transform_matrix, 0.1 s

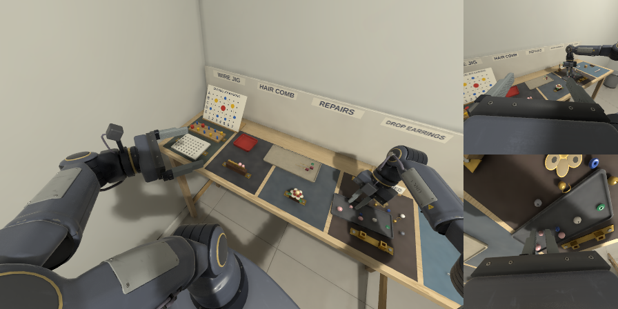R 584 -33 30, -27 8 -96, -29 -96 0, 18. L 183 366 321, 95 -30 -11, -32 -94 -12, 110. Base. Camera 28 57 645, 48 49 -73, 71 -70 0
right matrix: 0.918 -0.290 -0.270 0.584 -0.278 -0.957 0.082 -0.033 -0.282 0.000 -0.959 0.030; gripper: 0.018
left matrix: 0.063 -0.315 0.947 0.183 -0.146 -0.941 -0.304 0.366 0.987 -0.119 -0.105 0.321; gripper: 0.110
base: 0.000 0.000 0.000

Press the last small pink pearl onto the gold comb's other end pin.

right matrix: 0.918 -0.290 -0.270 0.582 -0.279 -0.957 0.082 -0.033 -0.282 0.000 -0.960 0.022
left matrix: 0.063 -0.315 0.947 0.183 -0.146 -0.941 -0.304 0.366 0.987 -0.119 -0.106 0.321
